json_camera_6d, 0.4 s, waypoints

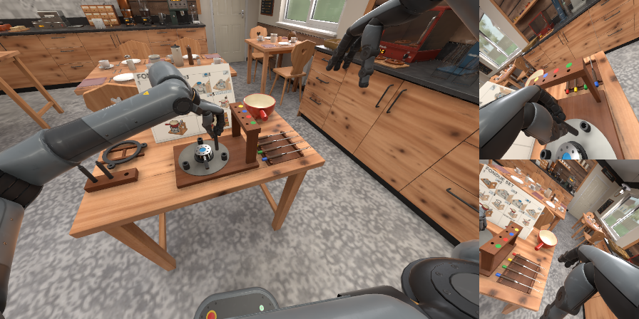R 260 -210 385, 0 70 71, -13 -71 70, 96, tips 17 -13 122, 29 106 123, 6 107 125, -18 107 121. L -87 -94 561, 0 71 71, -65 54 -53, 5, tips 17 -36 124, 25 -58 124, 6 -57 124, -14 -43 56. Base. Camera 1287, 0 -70 -71
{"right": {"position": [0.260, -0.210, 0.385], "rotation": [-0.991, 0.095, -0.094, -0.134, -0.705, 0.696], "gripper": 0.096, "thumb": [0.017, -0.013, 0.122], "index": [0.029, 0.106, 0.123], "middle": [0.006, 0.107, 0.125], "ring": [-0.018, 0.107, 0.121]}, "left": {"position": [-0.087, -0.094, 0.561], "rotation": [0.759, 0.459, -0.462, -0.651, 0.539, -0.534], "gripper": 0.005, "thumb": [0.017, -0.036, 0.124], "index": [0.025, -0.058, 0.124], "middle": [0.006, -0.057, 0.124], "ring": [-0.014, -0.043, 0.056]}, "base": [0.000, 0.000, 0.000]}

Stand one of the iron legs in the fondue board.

{"right": {"position": [0.260, -0.210, 0.385], "rotation": [-0.991, 0.095, -0.094, -0.134, -0.705, 0.696], "gripper": 0.096, "thumb": [0.017, -0.013, 0.122], "index": [0.029, 0.106, 0.124], "middle": [0.006, 0.107, 0.125], "ring": [-0.018, 0.107, 0.121]}, "left": {"position": [-0.064, -0.083, 0.565], "rotation": [0.758, 0.464, -0.459, -0.652, 0.543, -0.529], "gripper": 0.000, "thumb": [0.018, -0.047, 0.120], "index": [0.025, -0.054, 0.123], "middle": [0.006, -0.051, 0.122], "ring": [-0.013, -0.042, 0.057]}, "base": [0.000, 0.000, -0.001]}
